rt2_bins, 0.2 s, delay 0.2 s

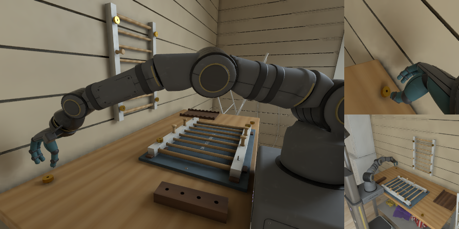R 698 262 66, 15 3 -99, 97 21 15, 33, tips 13 17 105, 20 62 106, 5 62 105. Base. Camera 189 475 309, 45 -86 -24, -88 -47 0

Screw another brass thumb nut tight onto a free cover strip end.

0 128 128 127 128 128 128 151 128 128 128 128 128 128 128 128 128 128 128 128
